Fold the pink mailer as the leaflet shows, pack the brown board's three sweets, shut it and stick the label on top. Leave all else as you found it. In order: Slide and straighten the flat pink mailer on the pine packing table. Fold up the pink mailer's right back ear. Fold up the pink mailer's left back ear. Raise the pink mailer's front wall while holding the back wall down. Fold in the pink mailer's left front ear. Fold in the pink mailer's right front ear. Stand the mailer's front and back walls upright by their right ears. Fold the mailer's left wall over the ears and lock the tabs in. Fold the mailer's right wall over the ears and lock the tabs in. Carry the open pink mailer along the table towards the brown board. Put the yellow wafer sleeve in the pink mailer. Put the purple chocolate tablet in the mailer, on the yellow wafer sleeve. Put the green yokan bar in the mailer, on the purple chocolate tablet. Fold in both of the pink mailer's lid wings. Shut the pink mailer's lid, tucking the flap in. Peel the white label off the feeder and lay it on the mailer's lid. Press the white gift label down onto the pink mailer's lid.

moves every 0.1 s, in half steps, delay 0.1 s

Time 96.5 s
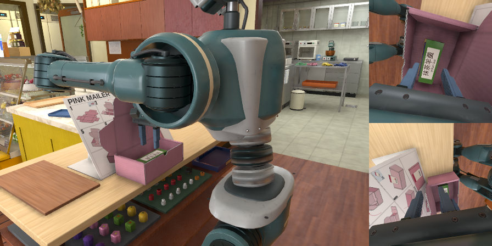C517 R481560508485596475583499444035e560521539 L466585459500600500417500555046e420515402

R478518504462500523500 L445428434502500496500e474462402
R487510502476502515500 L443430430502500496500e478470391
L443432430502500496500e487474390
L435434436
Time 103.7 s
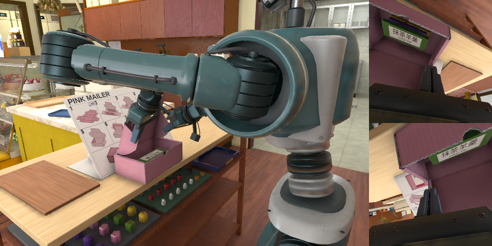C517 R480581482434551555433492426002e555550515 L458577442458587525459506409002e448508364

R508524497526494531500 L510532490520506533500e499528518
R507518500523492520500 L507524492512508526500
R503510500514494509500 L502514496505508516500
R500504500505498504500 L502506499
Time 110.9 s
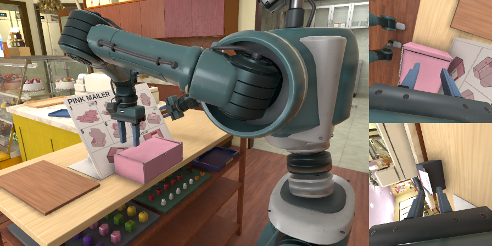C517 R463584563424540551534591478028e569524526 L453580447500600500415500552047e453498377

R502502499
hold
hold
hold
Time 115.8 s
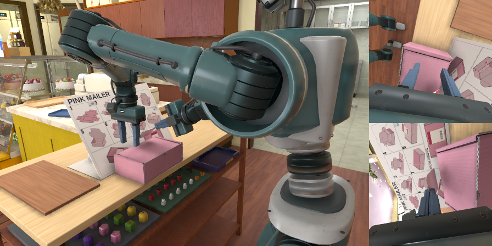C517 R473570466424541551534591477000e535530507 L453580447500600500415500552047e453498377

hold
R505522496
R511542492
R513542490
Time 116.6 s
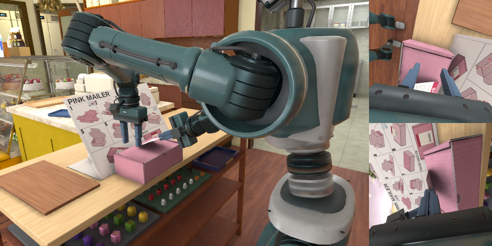C517 R476581463424541551534591477000e535537505 L455582451499600500415499553047e454499379

R506528498 L543522568502504503500
R503522498 L542524566502504503500e530518563
R503516498500500500512 L540524560502504503500e530520560
R502506499 L525522536e519516536
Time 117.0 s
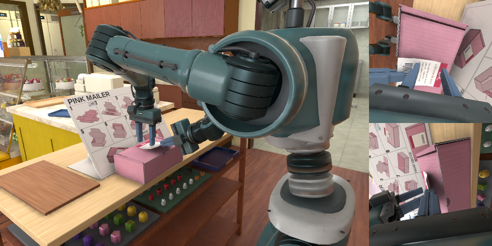C517 R477586463424541551534591478000e534540504 L465587465497600501417497555047e459504393

R498494501 L507520512e506512511
L498518501e501510504
R505494496 L499518498
R525490484
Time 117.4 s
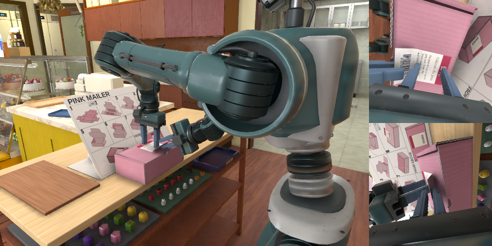C517 R477586463424541551534591478012e534540504 L467591468497600502417496556048e461507398

R544484475499500498500 L500510500
R542484496490500487500 L500498500
R534486525484502475500 L505484496
R530484540480502470500e550460557 L524482485
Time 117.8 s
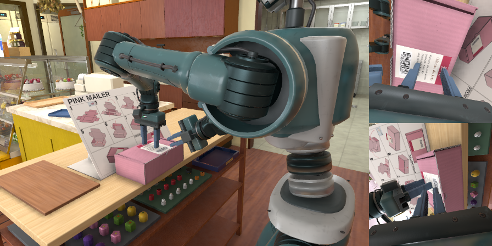C517 R485583461427548549540588473012e535540504 L467590468497600502417497556047e461507398

R530484540479500468540 L540492473
R528484541479500468540 L529506478
R527486542479500468540 L510516493
R527486542480500467540 L500520500
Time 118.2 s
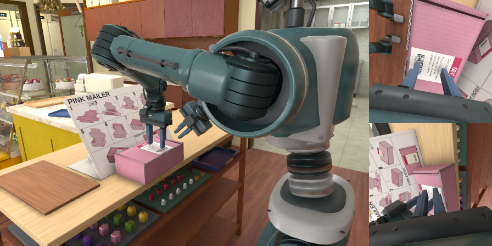C517 R492579470442571540559571460012e548532516 L473590464496600502417496556047e461503396

R526484541480500467540 L500514500
R526484541479500468540 L502484499e502484496
R525484544479500468540 L500454497500500500533e502468489
R526484541482500473540 L492432483e494456469
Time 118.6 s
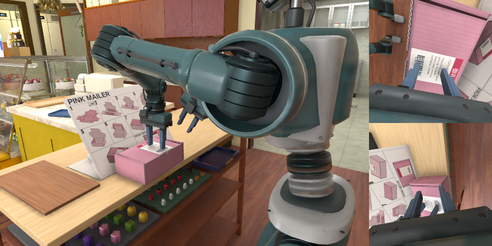C517 R497576479461588527573547451043e561525524 L473589464497600502417496556047e461504396

R526484538487500480533 L483432460e484456449
R526484541 L472450436e477462430
R523486538498500497500 L464470419e473472418
R517492522 L461480412499500498500e474480409
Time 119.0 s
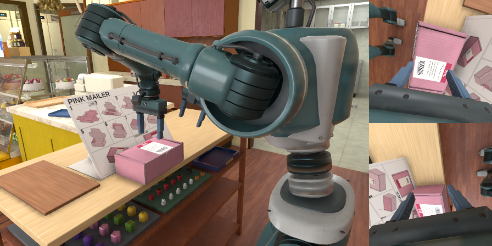C517 R503572488472594519578534448079e572521527 L468576454496600502417496556079e458494386

L460482410e478484404
R500500500 L459484408e485488406
L459482408e491490404
L461482412e495496404
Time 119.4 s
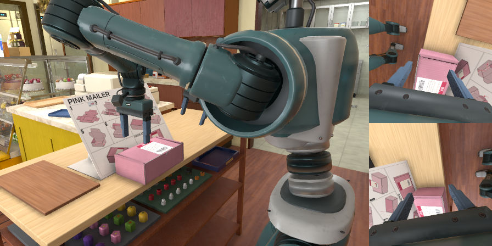C517 R504571490472594519578534448080e577520528 L459572434497600502417496556080e453491365

L464484419e500500410
L479492448e502500446
L492498483
hold
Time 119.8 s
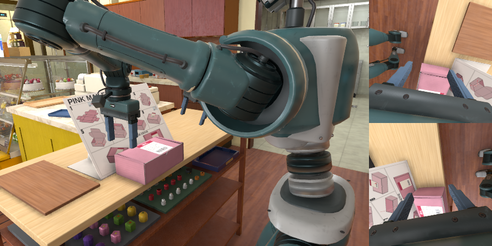C517 R504571489472594519578534448080e577520528 L454569420497600502417496556080e453490348

hold
L500500500
hold
hold
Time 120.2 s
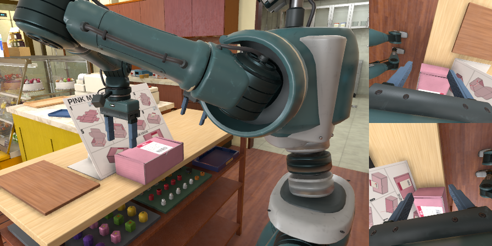C517 R504571490472594519578534448080e577520528 L453569420497600502417496556080e453490348

L500500500
hold
hold
hold
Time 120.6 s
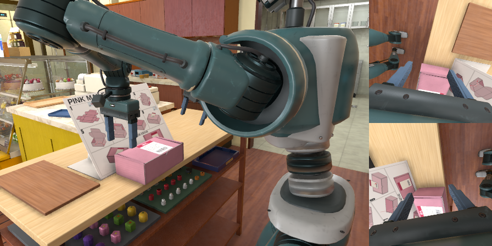C517 R504571490472594519578534448080e577520528 L453569420497600502417496556080e453490348

hold
hold
hold
hold
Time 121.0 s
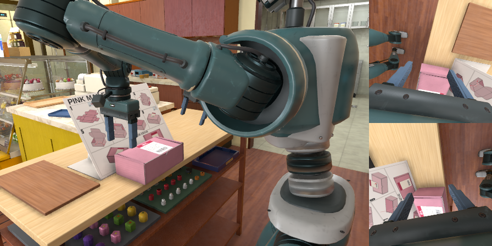C517 R504571490472594519578534448080e577520528 L453569420497600502417496556080e453490348

done
